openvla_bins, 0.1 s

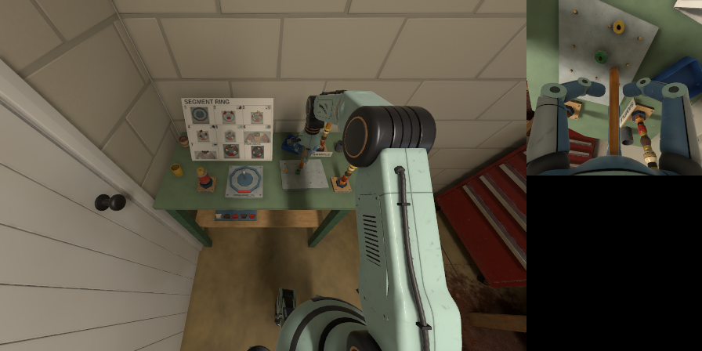R 189 -91 807, -1 58 82, 16 -81 57, 28, tips 0 -22 133, 19 11 133, -19 11 132. Base. Camera 713, 0 -58 -82

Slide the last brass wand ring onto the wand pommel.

128 128 128 128 128 128 51 128 128 128 128 128 128 128 128 128 128 128 128
